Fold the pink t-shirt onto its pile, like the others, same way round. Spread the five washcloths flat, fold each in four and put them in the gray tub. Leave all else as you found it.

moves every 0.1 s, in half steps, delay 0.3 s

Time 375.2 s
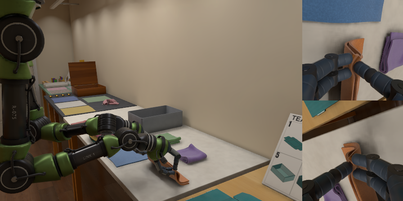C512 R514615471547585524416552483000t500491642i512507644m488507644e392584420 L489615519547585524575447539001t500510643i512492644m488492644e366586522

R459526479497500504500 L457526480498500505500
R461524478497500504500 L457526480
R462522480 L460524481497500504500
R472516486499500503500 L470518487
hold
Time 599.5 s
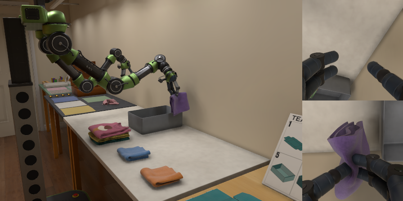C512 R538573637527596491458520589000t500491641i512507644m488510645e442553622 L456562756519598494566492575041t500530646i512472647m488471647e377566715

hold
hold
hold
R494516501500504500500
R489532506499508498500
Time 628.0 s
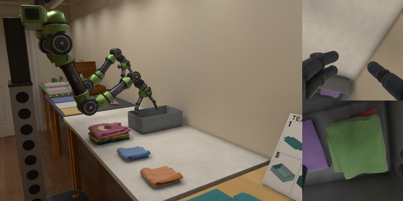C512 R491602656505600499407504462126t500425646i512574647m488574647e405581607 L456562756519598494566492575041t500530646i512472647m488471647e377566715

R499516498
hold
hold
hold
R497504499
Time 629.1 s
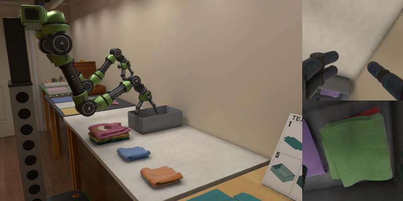C512 R491608656505600499407504462126t500425646i512574647m488574647e403581606 L456562756519598494566492575041t500530646i512472647m488471647e377566715

R496518497
R497518499
R497518499
R497518499
R499518498
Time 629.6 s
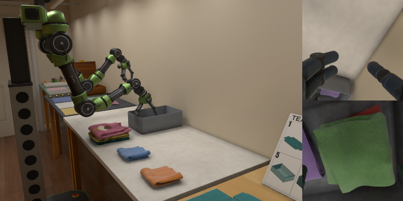C512 R491612656505600499407504462126t500425646i512574647m488574647e401582605 L456562756519598494566492575041t500530646i512472647m488471647e377566715

R499518498
R497520499
R497520499
R497518499
hold
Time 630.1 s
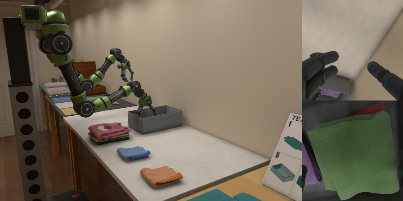C512 R491616656505600499407504462126t500425646i512574647m488574647e400582605 L456562756519598494566492575041t500530646i512472647m488471647e377566715

hold
hold
hold
R504500503
R509500504
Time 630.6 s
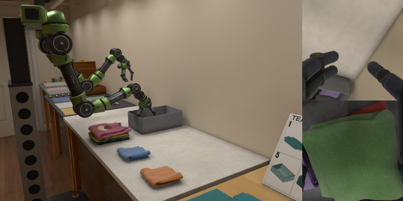C512 R490619656505600499407504462126t500425646i512574647m488574647e400582604 L456562756519598494566492575041t500530646i512472647m488471647e377566715

R515500506
R515498508
R515498508
R515498508
R515498508
R515500508
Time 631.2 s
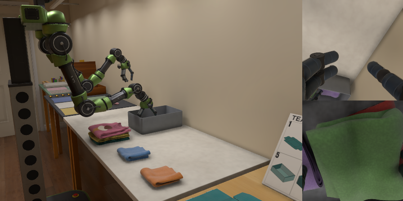C512 R493620657505600499407504462126t500425646i512574647m488574647e402581606 L456562756519598494566492575041t500530646i512472647m488471647e377566715

R515500508
R515498508
R515498508
R515498506t500501500i500499500m500499500
R508492502
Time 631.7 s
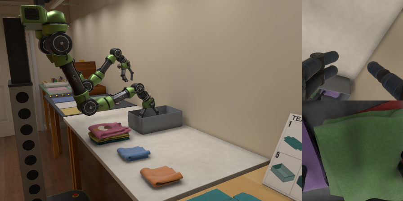C512 R497620659505600499407504462126t500425646i512574647m488574647e406580608 L456562756519598494566492575041t500530646i512472647m488471647e377566715

R499488498t500501500
R494484497
R491482496t500502500i500497500m500498500
R491478496t500506502i500495502m500495502
R491474496t500503500i500497500m500497500
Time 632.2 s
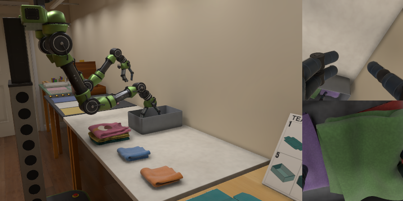C512 R498618660505600499407504462126t500426646i512573647m488573647e407580609 L456562756519598494566492575041t500530646i512472647m488471647e377566715

R492472498t500505501i500496501m500496501
R492472498t500515504i500488503m500489503
R494472497t500501500i500501500m500501500
R494472497t500508501i500494501m500493501
R494480497t500494496i500504497m500504497
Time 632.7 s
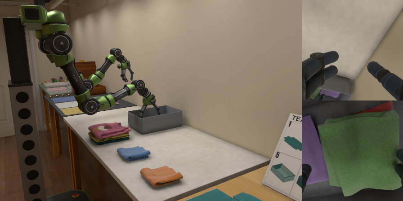C512 R497613659505600499407504462116t500434648i512567648m488567648e407580609 L456562756519598494566492575041t500530646i512472647m488471647e377566715

R492488498t500498497i500501498m500501498
R491496496501500497500t500498498i500501498m500501498
R491498496t500503499i500497499m500497499
R491500496t500505500i500496500m500496500
R491498496501500497500i500496500m500496500
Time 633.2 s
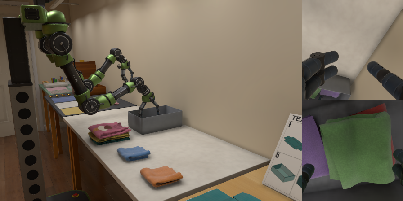C512 R496610659505600499407504462113t500435646i512565647m488565647e406580608 L456562756519598494566492575041t500530646i512472647m488471647e377566715

R491498496t500505500i500495500m500495500
R491498496503500496500t500505500
R491498496t500505500i500495500m500495500
R491500496t500505500i500495500m500495500
R491498496501500497500t500505500i500495500m500495500
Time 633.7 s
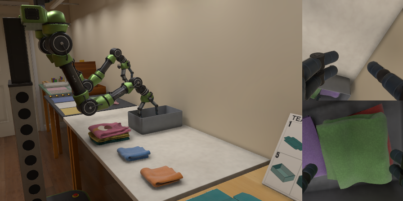C512 R494610658507600499408507462100t500442646i512559647m488559647e404581607 L456562756519598494566492575041t500530646i512472647m488471647e377566715

R491498496501500497500t500505500i500495500m500495500
R491498496t500505500i500495500m500495500
R491498496501500497500t500505500i500495500m500495500
R491498496503500496500t500505500i500495500m500495500
R491498496t500505500i500495500m500495500
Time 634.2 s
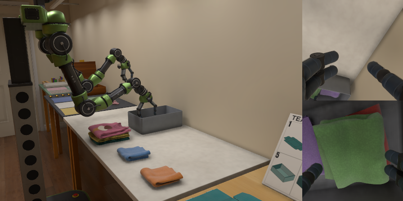C512 R493610657509600500408508462086t500449646i512552647m488552647e402582606 L456562756519598494566492575041t500530646i512472647m488471647e377566715

R491500496t500505500i500495500m500495500
R491500496502500499500t500505500i500495500m500495500
R491498496501500497500t500505500i500495500m500495500
R491498496t500505500i500495500m500495500
R492498498501500497500t500505500i500495500m500495500
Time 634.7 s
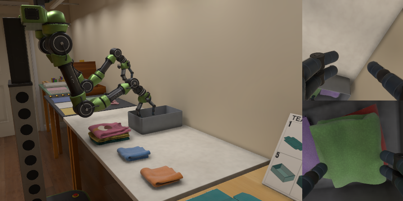C512 R491610657511599502408510463071t500456646i512545647m488545647e399582604 L456562756519598494566492575041t500530646i512472647m488471647e377566715

R491498496501500497500t500505500i500495500m500495500
R491498496503500496500t500504500i500495500m500495500
R491498496t500505500i500495500m500495500
R491498496t500505500i500495500m500495500
R491498496501500497500t500505500i500495500m500495500
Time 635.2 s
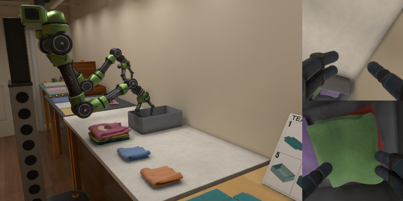C512 R489610656513599502408513463057t500463646i512538647m488538647e397583603 L456562756519598494566492575041t500530646i512472647m488471647e377566715

R491500496t500504500i500495500m500495500
R491500496501500497500t500505500i500495500m500495500
R491500496t500505500i500495500m500495500
R491498496501500497500i500495500m500495500
Rt500506498i500495499m500495499
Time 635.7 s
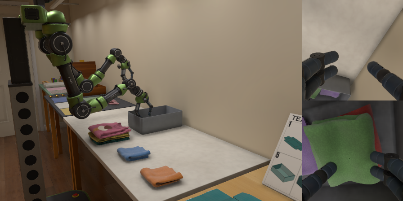C512 R488610655514599503408515463044t500470646i512531647m488531647e395584602 L456562756519598494566492575041t500530646i512472647m488471647e377566715

R496498497502500499500t500514496i500489498m500489498
Rt500499500i500499500m500499500
hold
hold
hold
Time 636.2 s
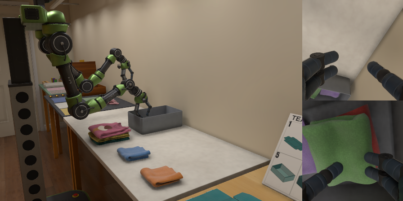C512 R487609655515599504408516463023t500481643i512522646m488522646e394584601 L456562756519598494566492575041t500530646i512472647m488471647e377566715

R505508502496502505500
R511518503492504511500
R516526505490506515500
R515528503490506515500
R510526501492504511500
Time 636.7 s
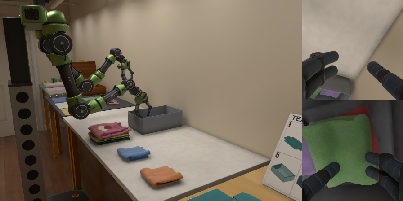C512 R488611655513599502408513463035t500473645i512525646m488525646e395584602 L456562756519598494566491575041t500530646i512472647m488471647e377566715

R503524501
R499522498
R497522499
R497522499
R500520500
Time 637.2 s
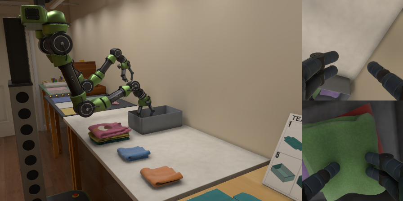C512 R490617656505600497406504466035t500473645i512526646m488525646e400582605 L456562756519598494566492575041t500530646i512472647m488471647e377566715

R503514501
R508508502
R511502503
R512500505
R512500505
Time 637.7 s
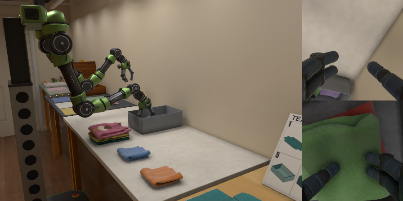C512 R490620656505600497406504466035t500473645i512526646m488526646e400582605 L456562756519598494566492575041t500530646i512472647m488471647e377566715

R513500507i500499500
R513500507t500500501m500499500
R512498505
R506492503502500499500t500499501
R503484501503500496500
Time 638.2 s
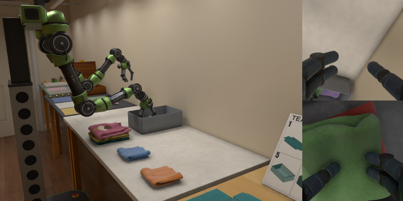C512 R493620657505600497406504466035t500474645i512526646m488526646e402581607 L456562756519598494566492575041t500530646i512472647m488471647e377566715

R499476498504498495500
R496474497504498495500
R496470497504498495500t500499500
R496472500504498495500
R497470499504498495500t500500499
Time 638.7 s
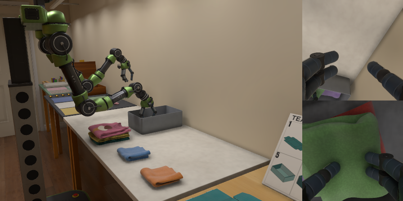C512 R494617658507600499407506465035t500474646i512525646m488525646e402581606 L456562756519598494566492575041t500530646i512472647m488471647e377566715

R495472498504498495500
R486478492503498494500
R474486487503498494500
R465492482502498492500
R465494482502498492500
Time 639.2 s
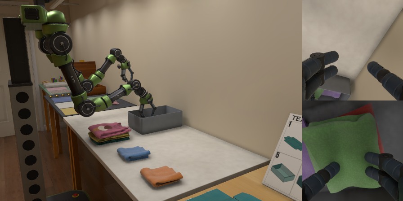C512 R493612658511599502407511464035t500473645i512525646m488525646e401582605 L456562756519598494566492575041t500530646i512472647m488471647e377566715

R475496488503498494500
hold
R495498498
hold
hold
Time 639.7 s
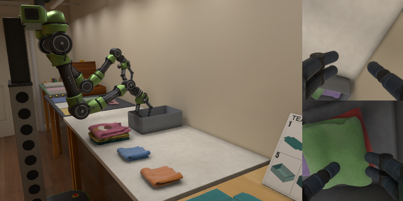C512 R488610655516599504409516463035t500473645i512525646m488525646e394584601 L456562756519598494566492575041t500530646i512472647m488471647e377566715

hold
R496510497501500502500
R494520497
R491528496502500504500
R491528496
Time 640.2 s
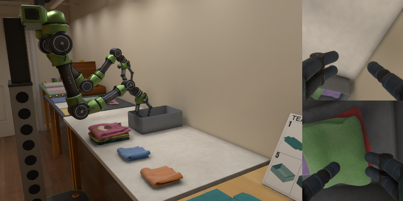C512 R488611655516599504409516463035t500473645i512525646m488525646e393584601 L456562756519598494566492575041t500530646i512472647m488471647e378566715

R494528497
R496526497
R497524499
R497524499
R498522501
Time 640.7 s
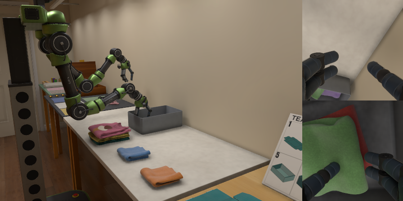C512 R486617654514599505408515463035t500473645i512525646m488525646e392585599 L456562756519598494566492575041t500530646i512472647m488471647e377566715

R500518500
R499514498
R499512498t500502500i500498500m500498500
R500508500502500499500t500505499i500496499m500496499
R503506501503500496500t500502500i500497500m500497500
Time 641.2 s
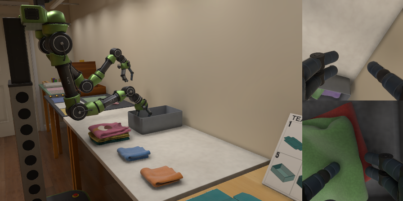C512 R487621655514599505408515463034t500474645i512525646m488525646e391585599 L456562756519598494566492575041t500530646i512472647m488471647e377566715

Rt500506499i500495499m500495499
R503502501502500495500t500518494i500486496m500486496
R503500501502500495500t500529486i500477491m500477491
R503500501502500495500t500528485i500477490m500477490
R505500502503500494500t500520490i500482493m500482493
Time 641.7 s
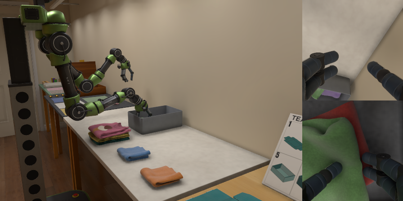C512 R487623655516598507409517463021t500481644i512518645m488519645e390585598 L456562756519598494566492575041t500530646i512472647m488471647e378566715

R505500502503500494500t500517492m500485494
R503500501503500494500t500518491m500484494
Rt500519490i500482493m500483493
R500500500t500519490
R500500500501500497500t500518491i500484493m500485493
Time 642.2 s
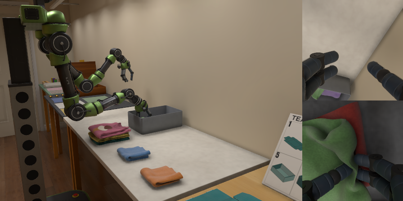C512 R488623655520598508409522464001t500492640i512510643m488510643e389585598 L456562756519598494566492575041t500530646i512472647m488471647e378566715

Rt500516492i500485493m500486494
Rt500520489i500482491m500483492
Rt500521488m500482492
Ri500481491
hold
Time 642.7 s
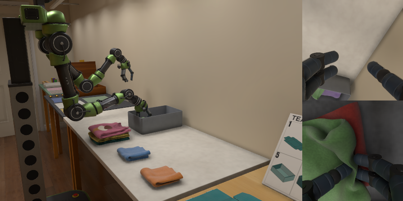C512 R489623655522597509410524464001t500491641i512509644m488509644e388585597 L456562756519598494566492575041t500530646i512472647m488471647e378566715

hold
hold
Rm500482491
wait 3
R503490501
R505482502500502500500
R508474502
R506472503500504500500
R507470505t500522488
R507470505501504497500
R508470502
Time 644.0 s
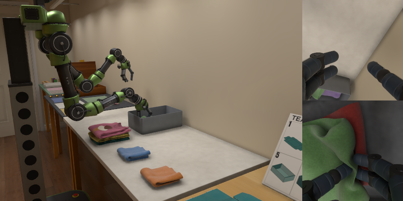C512 R490619656522597509409523465001t500491641i512509644m488509644e390585598 L456562756519598494566492575041t500530646i512472647m488471647e378566715

R508470502499504498500m500481491
R511464503500506500500i500480490
R516460505501508502500
R519454506501508502500
R522454506501510502500t500522487
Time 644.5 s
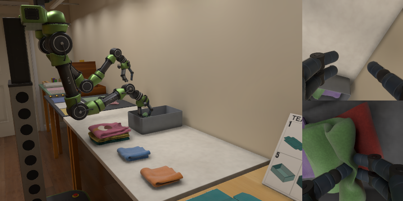C512 R492613657523597508409524467001t500492641i512509644m488509644e393584600 L456562756519598494566492575041t500530646i512472647m488471647e378566715

R519452506501510502500
R519456506501510502500
R513468502
R505482502
hold
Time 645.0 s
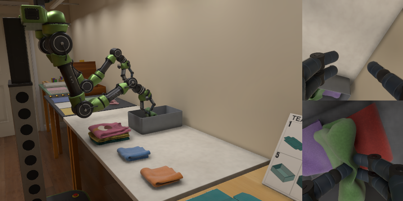C512 R496604658522597507406523474000t500492641i512509644m488509644e399582605 L456562756519598494566492575041t500530646i512472647m488471647e377566715

hold
hold
R499498498
hold
hold
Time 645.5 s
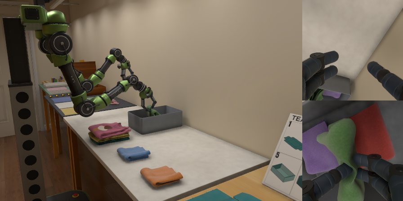C512 R497602659522597507406523475000t500492641i512509644m488509644e401582606 L456562756519598494566492575041t500530646i512472647m488471647e377566715

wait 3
R504478498502508499500
R507456496503516501500
R510440497503524501500
R511436496501526502500
R511436496500526500500
R511436494500526500500
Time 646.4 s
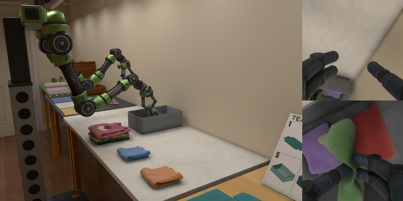C512 R498597658522597507405523481000t500492641i512509644m488509644e403581608 L456562756519598494566492575041t500530646i512472647m488471647e377566715

R508444486502530499500
R506454478503534501500
R506462474504536500500
R507464471504538498500
R507464471504538498500m500480490
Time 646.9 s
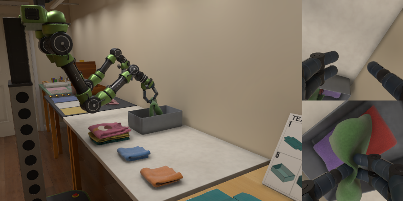C512 R501585657523597503403523501000t500493641i512509644m488509644e410578613 L456562756519598494566492575041t500530646i512472647m488471647e377566715

R506466469504538498500
R506464469504538498500
R506466469504540498500
R506464469504540498500
R508466468504540498500
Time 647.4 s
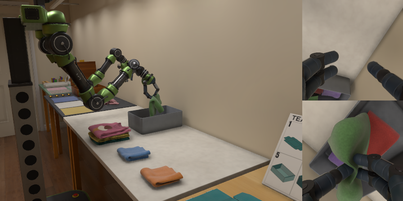C512 R503577651524597500407523528000t500493640i512509644m488509644e414575615 L456562756519598494566492575041t500530646i512472647m488471647e377566715

R508476464504538498500
R508488457504540498500
R508498452502540499500
R507500451502540499500
R508500452504540498500
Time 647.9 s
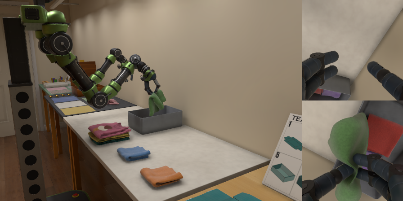C512 R505571644525597496419523554000t500493640i512509644m488509644e419572617 L456562756519598494566492575041t500530646i512472647m488471647e377566715

R508500452504540498500
R507500451504540498500
R507500451504540500500
R507500451504540498500
R509500454504538498500
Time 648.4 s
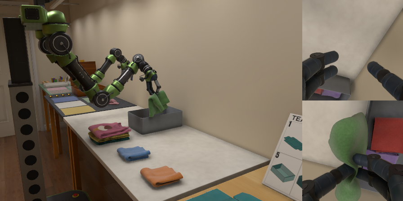C512 R507571633523597491439522576000t500494640i512509644m488509644e422571616 L456562756519598494566492575041t500530646i512472647m488471647e377566715

R505500468502526499500
R502498483500514500500
hold
hold
hold
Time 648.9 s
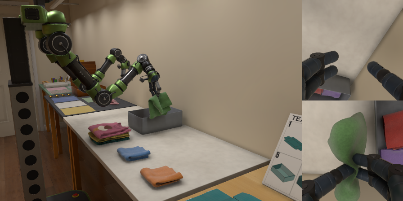C512 R509572624521597488460520590000t500494640i512508644m488509644e426569615 L456562756519598494566492575041t500530646i512472647m488471647e377566715

hold
hold
hold
hold
hold
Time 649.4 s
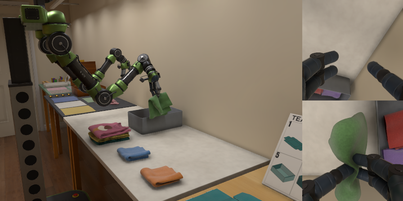C512 R509571624521597487461520590000t500494640i512508644m488509644e426569615 L456562756519598494566492575041t500530646i512472647m488471647e377566715

hold
hold
hold
hold
hold
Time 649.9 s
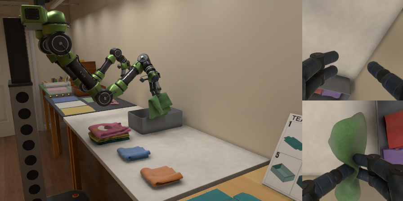C512 R509571624521597487461520590000t500494640i512508644m488509644e426569615 L456562756519598494566492575041t500530646i512472647m488471647e377566715

hold
hold
hold
R497508499 L486500478497502499500t500503500i500497500m500497500
R497516499 L473502455495504498500i500496500m500496500
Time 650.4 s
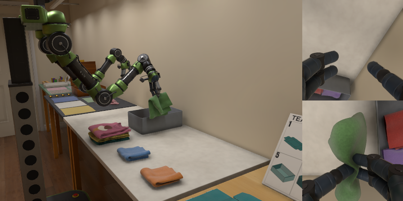C512 R509571624521597487461520590000t500494640i512508644m488509644e426569615 L456562756519598494566492575041t500530646i512472647m488471647e377566715

R497522499 L465504439492506498500t500505500i500494500m500495500
R496524497 L462504434492506498500t500503500i500496500m500497500
R499524498499500498500 L462504434492506498500t500506500i500494500m500495500
R499524498 L462504434490506499500t500503500i500497500
R497524499 L463504436490506499500t500506500i500494500m500493500
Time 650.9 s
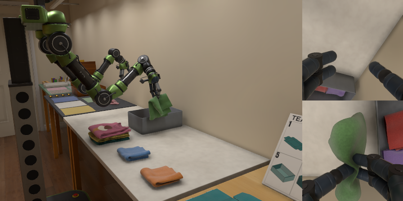C512 R509574624521597487461520590000t500494640i512508644m488509644e424570614 L452562749520598491568493573048t500533646i512468647m488468647e374570712

R497524499 L463504436490506499500t500503500i500497500m500496500
R497524499 L463504436492506498500t500507500i500493500m500494500
R497522499499502498500 L464504438492506498500
R497516499 L474502457
L485502476m500498500
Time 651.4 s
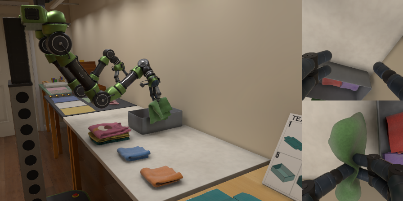C512 R509580624521597487461521590000t500494640i512508644m488509644e422572613 L445563735521596484571496571061t500540646i512462647m488461647e367575706

L493500492498502501500
hold
hold
hold
hold
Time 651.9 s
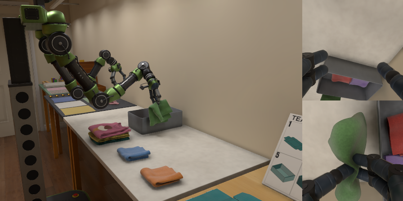C512 R509583624522597486462522590000t500494640i512508644m488509644e421572613 L441564727522596481572498569070t500544646i512457647m488457647e365577704

hold
hold
R506506506497500499500
R512516514
R515522519495500498500
R514524522494500497500
